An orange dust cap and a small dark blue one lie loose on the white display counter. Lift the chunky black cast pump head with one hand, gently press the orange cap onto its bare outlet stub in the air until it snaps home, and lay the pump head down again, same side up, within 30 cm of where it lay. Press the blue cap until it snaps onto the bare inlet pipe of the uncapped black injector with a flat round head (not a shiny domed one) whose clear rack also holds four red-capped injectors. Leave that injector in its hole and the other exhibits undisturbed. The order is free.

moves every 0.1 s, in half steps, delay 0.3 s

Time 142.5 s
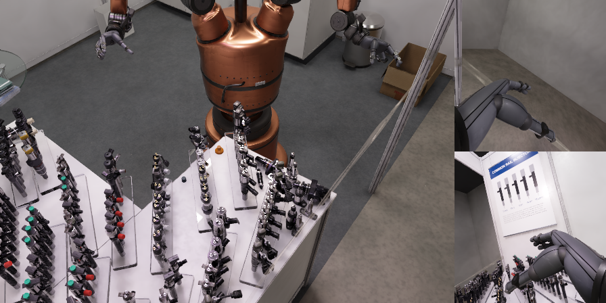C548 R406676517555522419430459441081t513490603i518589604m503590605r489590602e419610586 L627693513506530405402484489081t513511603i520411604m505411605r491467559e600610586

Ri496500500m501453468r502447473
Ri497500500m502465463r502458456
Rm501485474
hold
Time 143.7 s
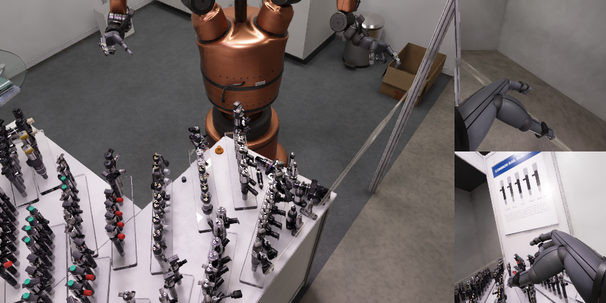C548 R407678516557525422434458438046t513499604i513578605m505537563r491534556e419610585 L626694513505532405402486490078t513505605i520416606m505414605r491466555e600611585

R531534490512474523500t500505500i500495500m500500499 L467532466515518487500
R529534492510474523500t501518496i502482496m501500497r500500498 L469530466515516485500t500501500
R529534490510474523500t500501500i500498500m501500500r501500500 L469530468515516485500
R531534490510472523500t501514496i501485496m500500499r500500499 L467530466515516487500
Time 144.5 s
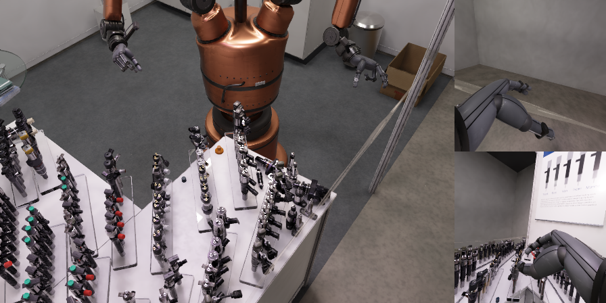C548 R422693513568558455482454413004t513526603i514550603m505537561r492534555e417614579 L611707498492552415401506514081t513509604i520413605m505413605r492466556e601619569

R531538491508474523500 L469530464515516487500
R531540491508472523500 L471528464515516487500
R531538491508472525500 L471528464515516485500
R532538493508474525500 L469530464515516485500
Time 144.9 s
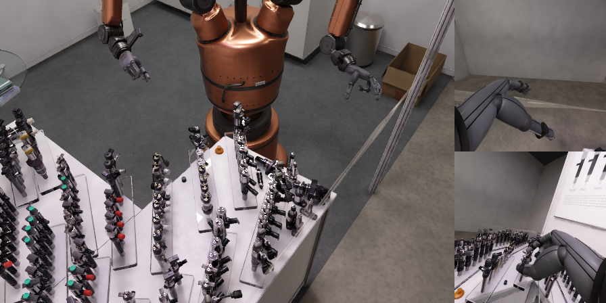C548 R428700511564571470504458409016t512520604i513559605m505537562r492534555e417615576 L605713492488560421404514525081t513508604i520413605m505413605r492466556e599622564

R534540493506474524500 L467530464515516487500
R534542493506474524500 L467528466515516487500
R534544495506472524500 L467530466515516487500
R536544497506472524500 L465532469513516487500
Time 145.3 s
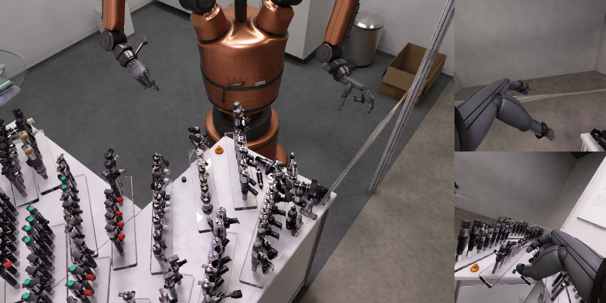C548 R435710510553584489533468411016t512519604i513560605m505537562r492534555e418617570 L598720483486571431411521540081t513508604i520413605m505413605r492466556e595627555

R538544497506474526500 L463532469513516487500
R540544497504474526500 L463532469515516485500
R540546497502472524500 L463532469515516485500
R542548499502472524500 L464534471515516487500
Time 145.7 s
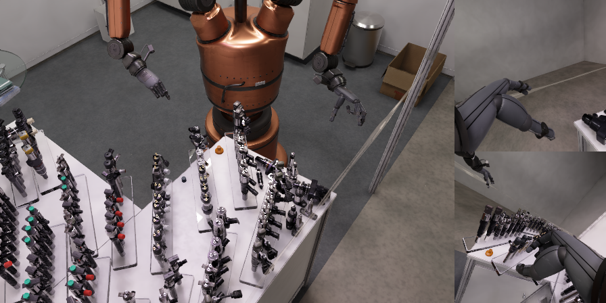C548 R441718510540592501554478419016t512519604i513560605m505537562r492534555e419618565 L591726477486579440418525551081t513508604i520413605m505413605r492466556e591630550

R542550499500474526500 L465532469515516487500
R544550501498474524500 L465530467515516487500
R544550501496472522500 L469530464515516485500
R544552497492472523500 L471528462513516485500
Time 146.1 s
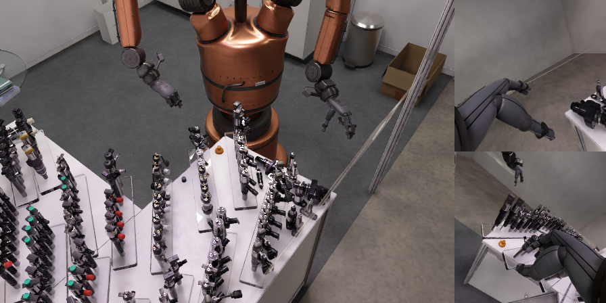C548 R450728509521597509572491431016t512519604i513560605m505537562r492534555e422621558 L583733471488586451428527564081t513508604i520413605m505413605r492466556e584634543

R544552495488474521500 L473528458513516487500
R544552495485474519500 L476526456515516487500
R546554494481474516500 L478524454515516487500
R546554492477474514500 L480526449515516487500
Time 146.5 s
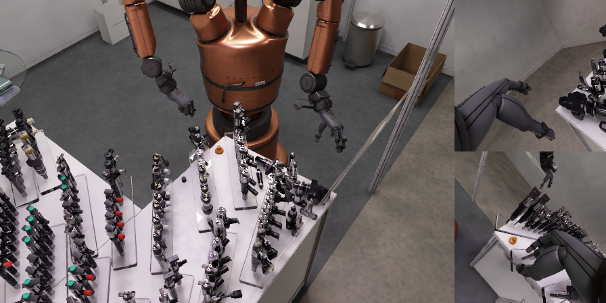C548 R459739509501600508585503448016t512519604i513560605m505537562r492534555e425626550 L576739463493592462439526575081t513508604i520413605m505413605r492466556e576639537

R543550489475476510500 L482530447515516485500
R543546485472478504500e444600502 L484534445515516485500
R543542485470480500500e456600503 L486540451513514489500
R541538485468482499500e463600509 L489546461509510491500
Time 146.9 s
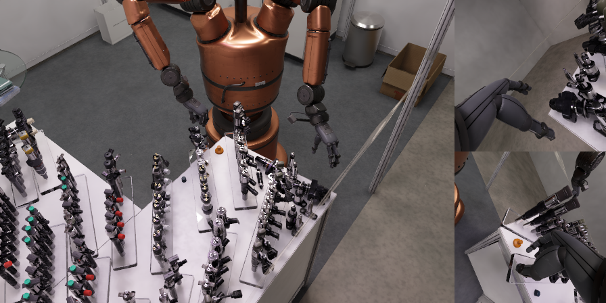C548 R468751507488599493593509465016t512519604i513560605m505537562r492534555e419639545 L571745453498596473452523585081t513508604i520413605m505413605r492466556e566646532

R533530487472488496500e471584512 L494542476506506494500
R521524492478492496500e479562514 L497534490
R514514495488494497500e489536509 L500522496
R506506500496498498500e498512502 L502512500500500500500
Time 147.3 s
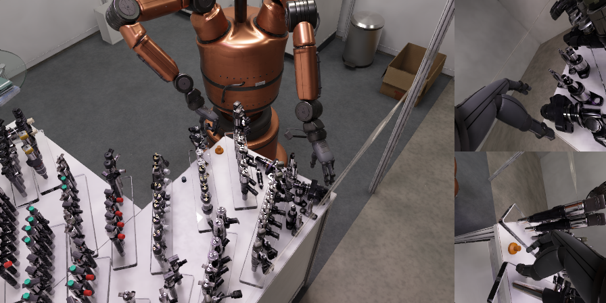C548 R479760502490594466598503480016t512519604i513560605m505537562r492534555e407666546 L568755442506598483463518591081t513508604i520413605m505413605r492466556e551662527

R500502500498500500500e500496500
Re500496500
hold
hold
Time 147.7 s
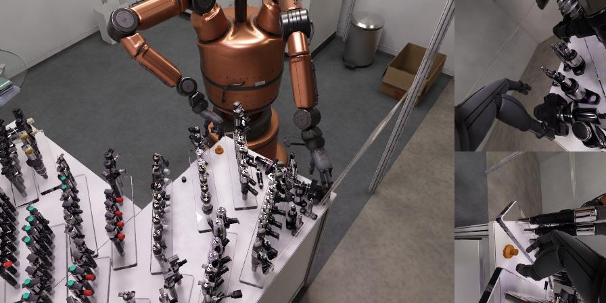C548 R481762500493591459598500482016t512519604i513560605m505537562r492534555e406671547 L568758441506598484464517592081t513508604i520413605m505413605r492466556e551665527

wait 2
R500504502 L500504502
hold
L502502500
hold
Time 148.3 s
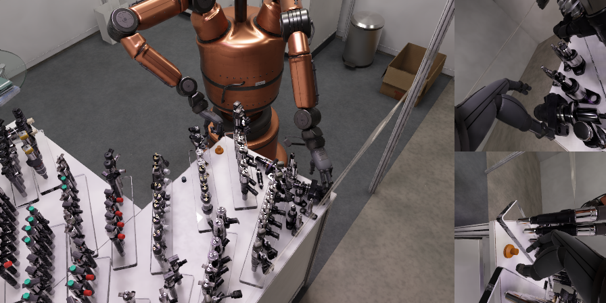C548 R481762500493591458598500482016t512519604i513560605m505537562r492534555e406671547 L568758441506598484464517592081t513508604i520413605m505413605r492466556e551665527

hold
R510510495 L494516496
R517520489 L490530495
R519526486 L490536495500502500500
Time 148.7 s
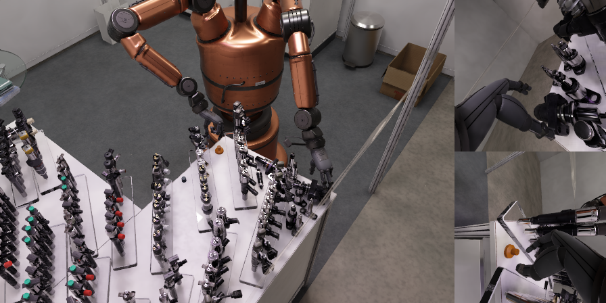C548 R481762501493591458598500482016t512519604i513560605m505537562r492534555e406671547 L568759441506598484464517592081t513508604i520413605m505413605r492466556e551665527

R517528489 L494534494
R511528493 L498532498
R508526497 L498528500
R504522500 L500526500
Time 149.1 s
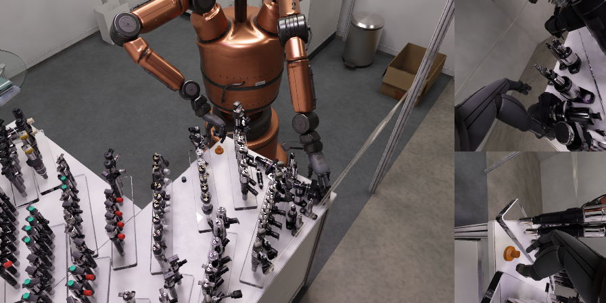C548 R484766499493591458598500482016t512519604i513560605m505537562r492534555e408675545 L566763440506599484465517592081t513508604i520413605m505413605r492466556e549670526

R500520500 L500526500
R500512500 L500516500
R500506500 L500506500
R500502500
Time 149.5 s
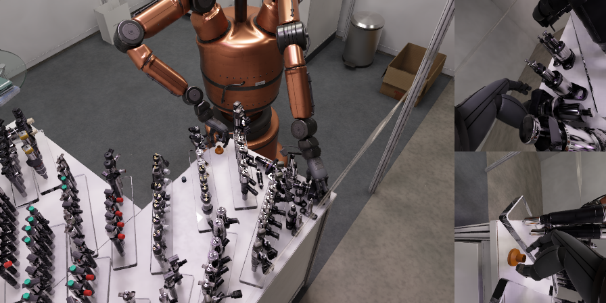C548 R486771498493591458598500482016t512519604i513560605m505537562r492534555e410680543 L566770440506598484465517592081t513508604i520413605m505413605r492466556e549677526

hold
Rt501505500i500496500
R498502500
Rt500504500i500496500
Rt500504500i500496500
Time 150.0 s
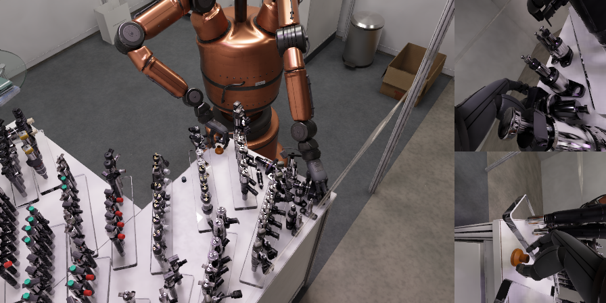C548 R486772497493591458598500482016t512519604i513560605m505537562r492534555e410681543 L566771440506598484465517592081t513508604i520413605m505413605r492466556e549679527

R500502500i500496500
Rt500503500i500496500
Rt500503500i500496500
Rt499500500i500498500 Lt500493501i500506501m500505500
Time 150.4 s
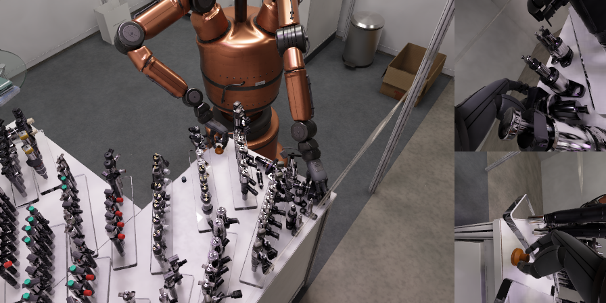C548 R485772497493591458598500482009t513524604i513555605m505536562r492534555e410681543 L566771440506598484465517592081t513508604i520413605m505413605r492466556e549679527

Rt500503499i500496499m500500499r500500499 Lt500492501i500507501
Rm500500498r500500498 Li500506500m500505500
Rt501506499i501495499m500500497r500500497 Lt500496500i500499500m500505500
Rt501505499 Lt500501500m500505500
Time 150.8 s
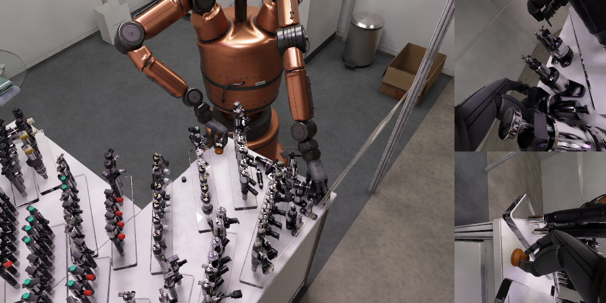C548 R485772497493591458598500482006t513526605i513552606m505536562r492534555e410681543 L566771440506598484465517592080t513507604i520414605m505414605r492466556e549679527

Rm500500497r500501498 Li500499500m500505500
Lm500505500
Lm500505500
Lm500505500
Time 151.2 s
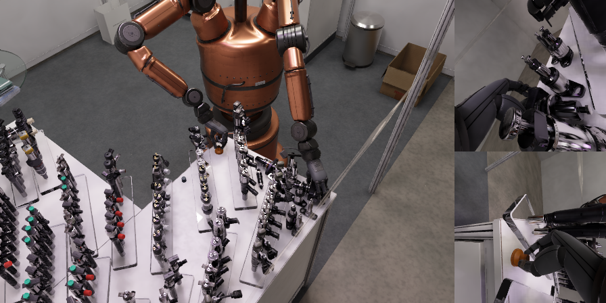C548 R485772497493591458598500482005t513527604i513551606m505537559r492534552e410681543 L566771440506598483465518592071t512503605i520416605m505421605r492466556e549679527

Lm500505500
Lm500505500
Lm500505500
Lt500499500m500505500
Lt501484501i500508501m500506499r500500499
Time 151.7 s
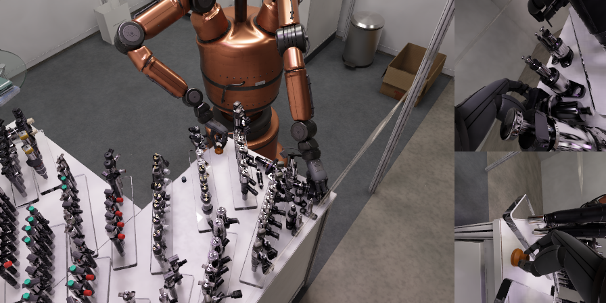C548 R485772497493591458598500482005t513527604i513551606m506537558r492535552e410681543 L566771440506598483465518592070t512504604i520417605m505425605r492466556e549679527

Lt502466499i499517501m500513497r500500497
Lt503453493i499523500m500518495
Lt503457493m500518496
Lt503456491i499522499m499520495r500500498
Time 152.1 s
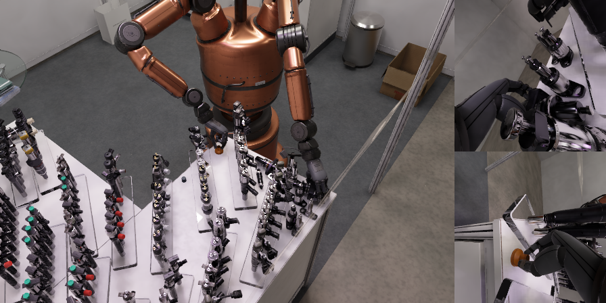C548 R485772497493591458598500482005t513527604i513551606m506537558r492535552e410681543 L566771440506598484465517592063t512501605i520421606m505430604r492466555e549679527

Lt503457491r500500498
Lr500500498
hold
R500500500m500500499r500500499 L500498498r500500498
R496486502502500500500t501505499 L500482498
R492466505 L498458496
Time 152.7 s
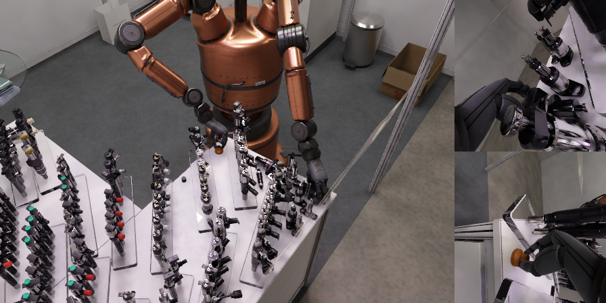C548 R485772497493591458598500482005t513527604i513551606m506537558r492535552e410681543 L566771440506598484465517592059t512498605i520422606m505431604r492466551e549679527

R491446509506500498500r500500499 L498426494500500500500i499522499r500499498
R487432511511502493500i500495498 L498400494502502502500
R487430507519502490500 L494384498504504506500
R490434499525502486500t500506498m500500499 L488384501505508508500
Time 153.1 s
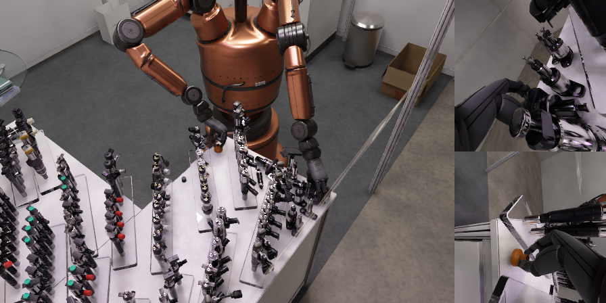C548 R485769498493591459598500482005t513527604i513551606m506537557r492535551e410677543 L566769440506599484465517592059t512498605i520422606m505431605r492466549e549675526

R493444492527502484500 L483394511507518509500r500499499
R497452492527504484500 L478408526509526509500
R503456490527504486500 L475424534507530508500
R505458488529502486500e561440481 L471442540507532508500e552430526
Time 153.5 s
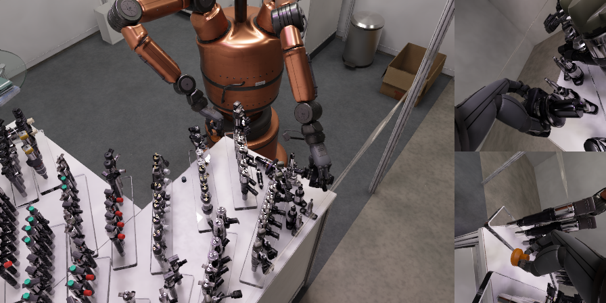C548 R482754499499596472598496481004t513527604i513551605m506537557r492535550e412656543 L564747439502599487468513594058t512498605i520422606m505431605r492465548e544658528

R507460483529502486500e559454481 L471454544506534506500e550442526
R509458483529502486500e545470486 L472460546504536504500e548450526
R509460483529502484500e537482487 L472462546504536504500e544458525
R509464483527504484500 L470464547504534506500e536464525
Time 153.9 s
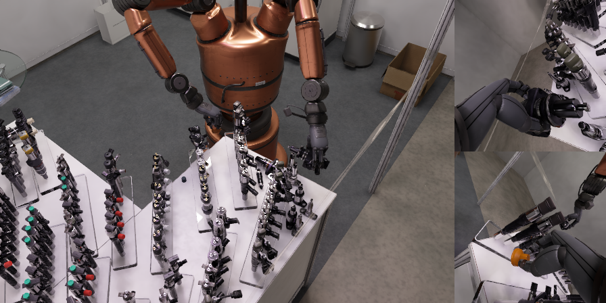C548 R483743497511599496596488476004t513528604i513552605m506537556r492535550e425640539 L557731447493600494492506599058t512498605i520422606m505431605r492464547e558637535

R510464479527504486500 L472466546504534506500e524468522
R508466477529502486500 L474466546504534504500e514468523
R508468477529502486500 L474462546504534504500e508470521
R506468479529502486500 L474460546506536506500e504470522
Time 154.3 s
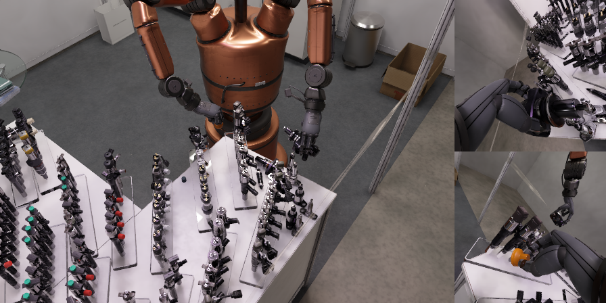C548 R485735493521597514594483472004t513528604i513552605m506537556r492535550e431638537 L552725456490599498515503599058t512498605i520422606m505431605r492464547e566631539

R508470479529502486500 L472460546506536506500e500472520
R510470479529502486500 L474460546506534506500e500474520
R515470481527504486500 L474458546506534506500e498476520
R517470483527504484500 L474456548506534506500e498476520
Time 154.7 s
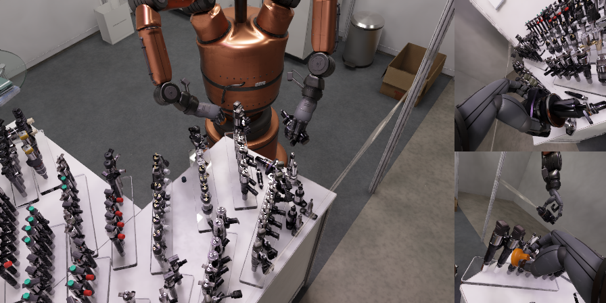C548 R487727489531588535592481466004t513528604i513552605m506537556r492535550e436641533 L546718466487599505541501591058t512498605i520422606m505431605r492464547e569625544

R519472484529502484500 L472458550506534506500e497478518
R521472486529502486500 L472458548506534504500
R523472486529504486500 L470458551506534504500
R523472488527504486500 L470458553506534506500
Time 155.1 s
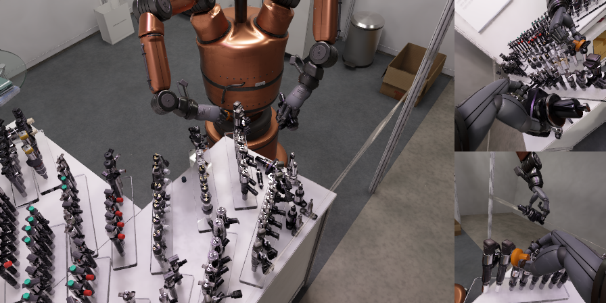C548 R490720484541575551589479460004t513528604i513552605m506537556r492535550e439648528 L540711476485598513563499577058t512498605i519422606m505431605r492464547e570620548

R523474488527502486500 L470458553506534506500
R525474486529502484500 L468458553506534506500
R525476488529504484500 L468456553504534506500
R528474494529504486500 L468456553506534504500
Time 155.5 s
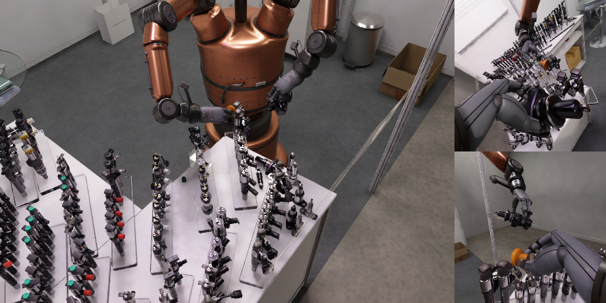C548 R495713481550557565586479453004t513528604i513552605m506537556r492535550e442655525 L534703487487597521581499558058t512498605i519422606m505431605r492464547e570616552

R535468511525502488500 L470458551506534504500
R540464527519502490500 L471462544506532504500
R535472531511502493500 L474470530504524504500
R524482530506502496500 L479480516502516504500
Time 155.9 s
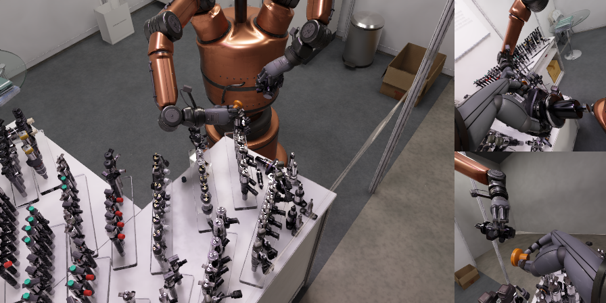C548 R501706479556536574582480447004t513528604i513552605m506537556r492535550e446662522 L527694499490596528594500535058t511498605i519422606m505431605r492464547e569613556

R512492519 L487490507502508502500
hold
hold
hold
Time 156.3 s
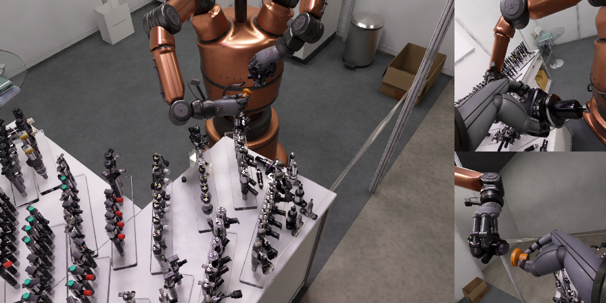C548 R509699485559524577581482444004t513528604i513552605m506537556r492535550e444655524 L522689506493594532599502516058t511498605i519422606m505431605r492464547e567612557

R509494509500498500500t500507498i501492497m500500499r500501499 L500494500
R517488517498496500500t501508498i502491497m500501498r500501498
R522486520498496500500
R522486520500496500500i501492498m500501498r500501498
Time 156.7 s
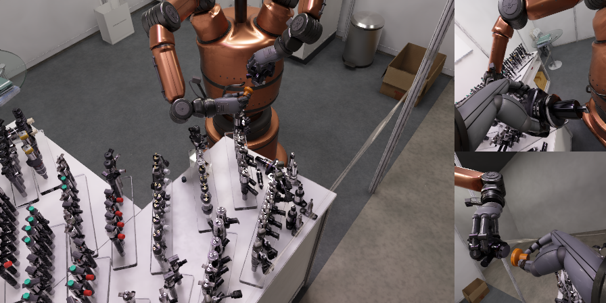C548 R509699486559524577581482444004t513528604i513551605m506537556r492535550e445654524 L521689506493594533599502516058t511498605i519422606m505431605r492464547e567612556

R515490517
R507496511
R503502510
R503506508
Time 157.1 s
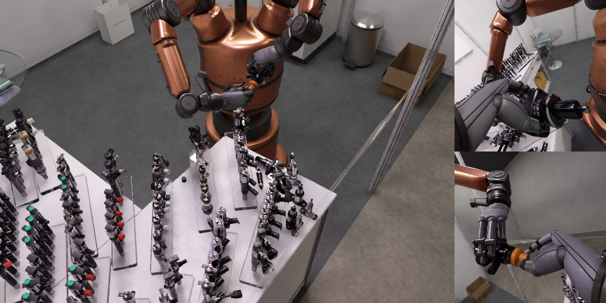C548 R514696489557525579582481446004t513528604i513551605m506538554r491536548e445651525 L521689506493594533599502516058t511498605i519422606m505431605r492464547e567612556

R502508506509500493500
R502510504519500488500
R500510504523500486500
R500508504521500486500
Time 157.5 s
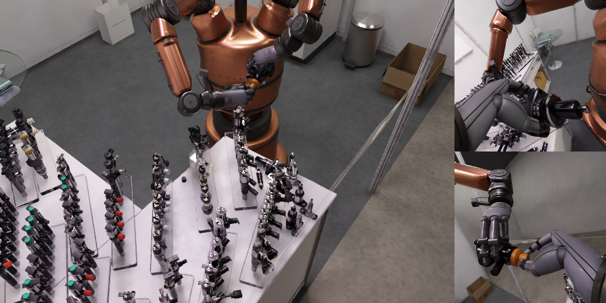C548 R514696491557524579582481446005t513528604i513551605m506538553r491536547e445650525 L521689506493594533599502516058t511498605i519422606m505431605r492464547e567612556

R500504504513500491500
R502500506
hold
hold
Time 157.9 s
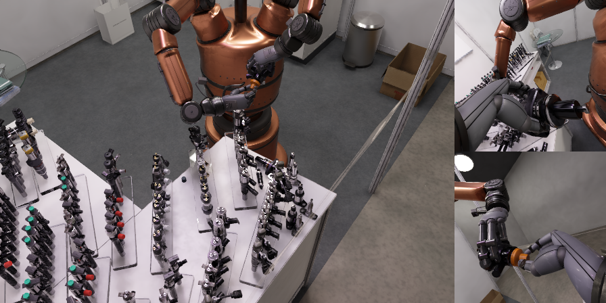C548 R515697491558505581580482443005t513528604i513551605m506538553r491536547e445657524 L521689506493594533599502516058t511498605i519422606m505431605r492464547e567612556

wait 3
R500500504
Lt505458491
hold
hold
R502500506t501513496i502487496
R503498510t502517494i503483493
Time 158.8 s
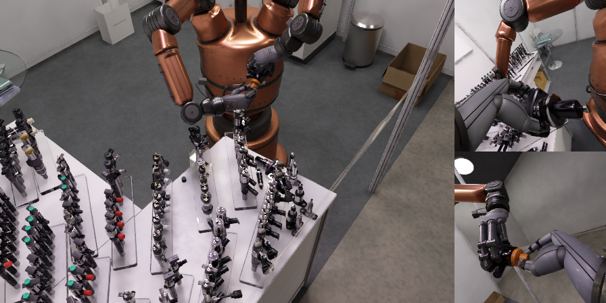C548 R515697492558504581580482443005t513528604i513551605m506538553r491536547e445657524 L521689506493594533599502516058t511498605i519422606m505431605r492464547e567612557

Rt502517494i503482493
Rt502517494
hold
hold
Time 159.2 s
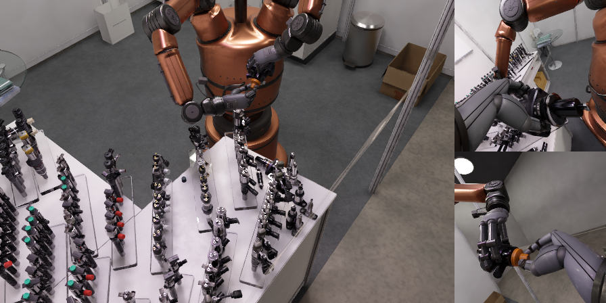C548 R515697492559504581580482443003t513529604i513551605m506538553r491536547e444657524 L521689506493594533599502516058t513498605i520422606m505431605r492464547e567612557

R505498508 L500496496498502500500
L500498496496504502500
R507498509 L500500494496504502500
R507498511 L499500492496504502500t500457491
R507496513 L497500492496504502500
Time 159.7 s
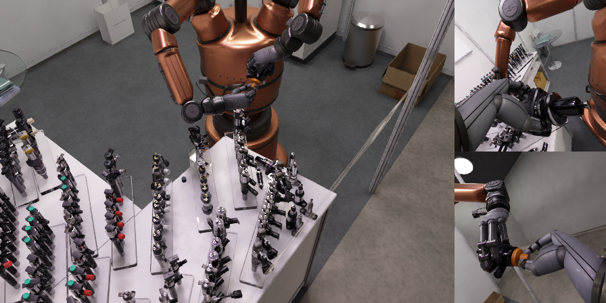C548 R515697492559505581580482443003t512529604i513551605m506538553r491536547e444656524 L521689506493594532599503514058t515498605i520422606m505432605r492464547e567612556

R509496515 L497502492496504502500t497456491
L497502490496504502500
R511494517 L497500488496504504500t499456491m499517495
hold
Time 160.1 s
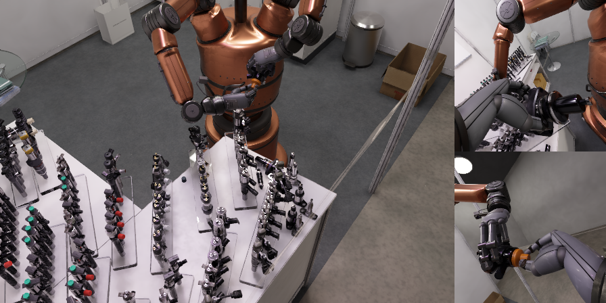C548 R515697492559505581580483442003t511529604i513551605m506538553r491536547e444656524 L521690506492595531599505511058t518499605i520423606m505433605r492464547e568613556

L497498490
hold
hold
R509496515 L497498492500498498500
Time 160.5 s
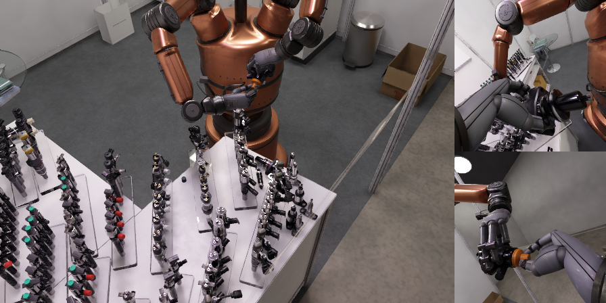C548 R516697492559505580580483442003t511529604i513551605m506538553r491536547e444656524 L521690505491595530599507508058t521499605i520423606m506434605r492464547e568613555

R507496513 L498496494
R505496512 L500496494500496498500
L500494496502494498500
R505498510 L500494498502494496500
R503498508 L500494498
R500500506 L500494498502496498500
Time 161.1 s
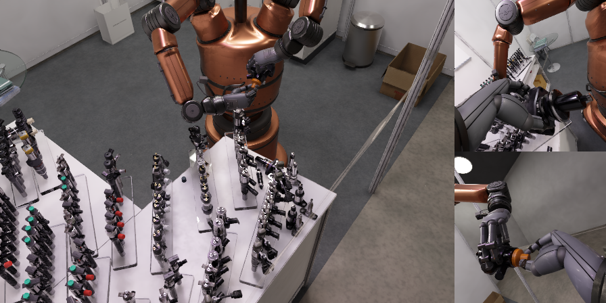C548 R515697492559505581580483442003t511529604i513551605m506538553r491536547e444656524 L521690506491595530599506509058t520499605i520423606m506434605r492464547e568613555

R498500504 L500492500502494498500
R498500504 L500492500502496496500t501456491m499518494
R498500502 L500492502502496496500
R498502502 Lt504456491
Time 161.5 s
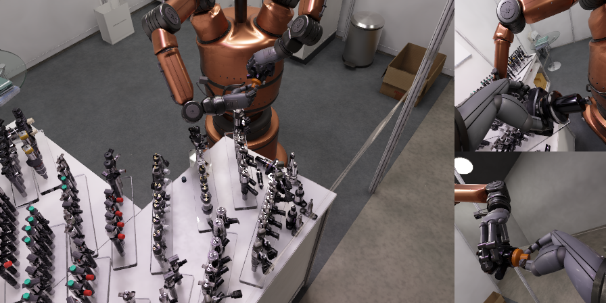C548 R515697492559505581580482443003t512529604i513551605m506538553r491536547e444657524 L521689506492595531599504512058t518499605i520423606m505433605r492464547e568613556

hold
hold
Lt506457491i498522499
Rt501513496i502486495
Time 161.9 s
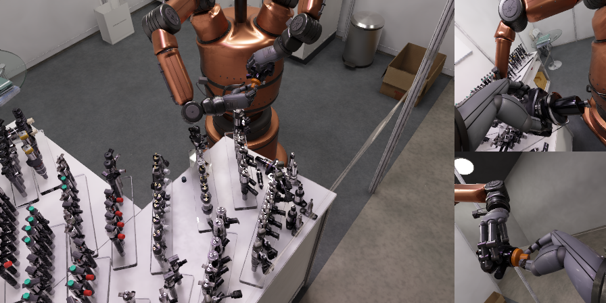C548 R515697492558504581580482443003t512529604i513551605m506538553r491536547e444657524 L521689506493594532599502515058t515498605i520423606m505432605r492464547e567612556

Rt501504499i501495499
Rt500499500i500501500
Rt500496500i500502500 Lt506457491i499523499
Rt500494500i500503499
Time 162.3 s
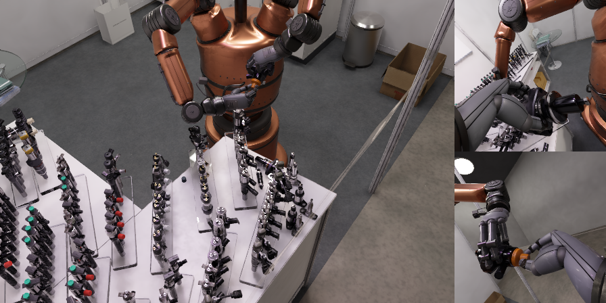C548 R515697492558504581580482443003t512529604i513552606m506538553r491536547e444657524 L521689506493594532599502514058t517498605i519422606m505432605r492464547e567612556

Rt501493500i500504499m500498503r500499504
Ri500504499m500500505
Rm500500505r500499504
Rt500498500i500500501m500500505r500499504 Lt501457490i500525498m500519493
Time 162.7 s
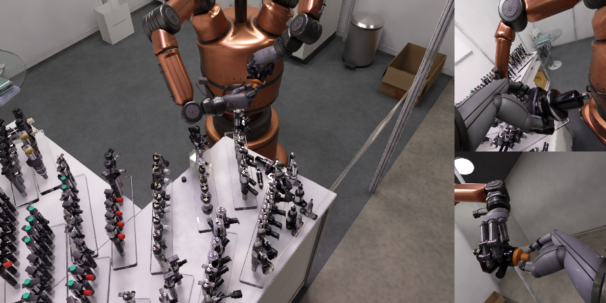C548 R515697492558504581580482443010t512525604i513556606m506538553r492536547e444657524 L521689506493594532599502515058t521497605i518422606m505433605r492464547e567612556

Ri500499500m500499504r500499504
Rr500499503
R496504496i500499500
R491506489m499500501 Lt499457490
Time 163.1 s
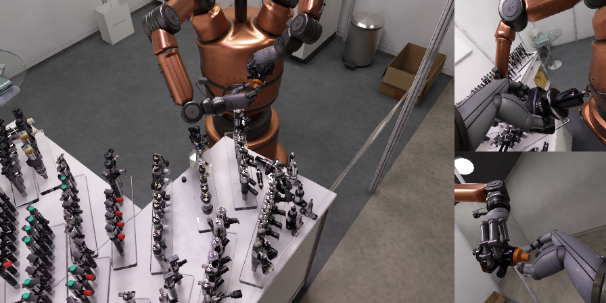C548 R515697492558504581580482443015t513521604i513560606m506537560r492535553e444657524 L521689506493594532599502515057t522497605i517422606m504433605r492464547e567612556

R488510481
R484514475m500500501 L502494500
R474518470496500502500 L512500501500492500500
R461520469492502507500 L524506498500484498500
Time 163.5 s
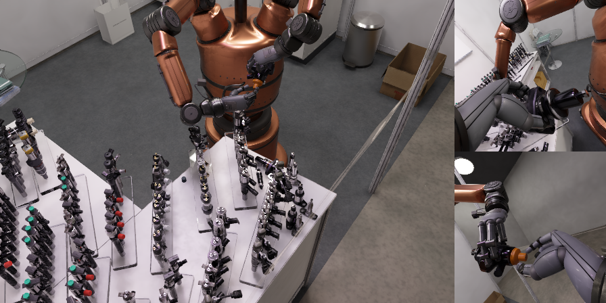C548 R514698490558504581580482443014t512521604i513559606m505536562r492534555e445658523 L521689506493594532599502515057t521497605i517422606m504433605r492464547e567612556

R446522478485506515500 L533516483498476496500
R431522487480508522500 L536528469496468494500
R425520496476508526500 L533534461494464494500e504504494
R426520502474508526500 L531534457494464496500e501506492
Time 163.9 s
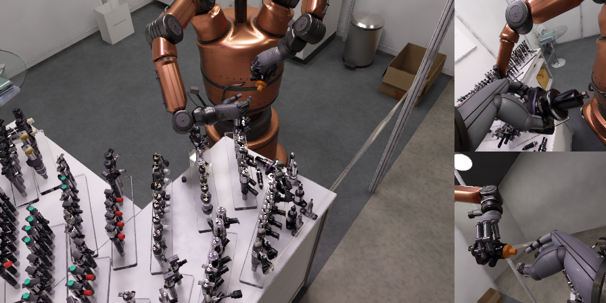C548 R507702484559510580580483443014t512521604i513558606m505536562r492534555e446664522 L525691505491595531597501523057t520497605i517422606m504433605r492464547e569611557

R428520504474508526500 L531532457496464496500
R428522504474508526500e476454522 L533532457496464494500
R428520502474508526500 L531530457496464494500
R428520500474508526500 L531530457496464494500
